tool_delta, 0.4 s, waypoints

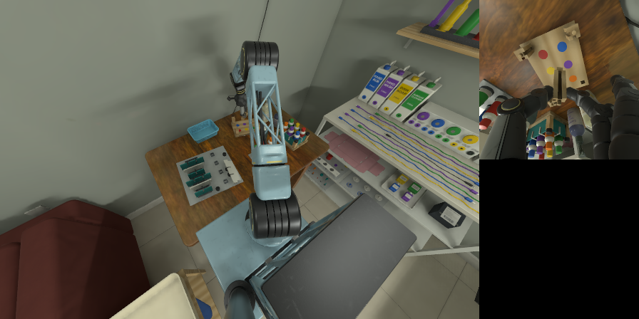R 39 790 962, 18 98 1, 17 -4 98, 17, tips 0 -20 175, 30 99 175, 0 20 177, -30 102 174. Camera 949, 0 82 57, 100 0 0

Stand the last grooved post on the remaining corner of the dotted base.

R469569540486459460485t500523489i500500500m500464481r500505496
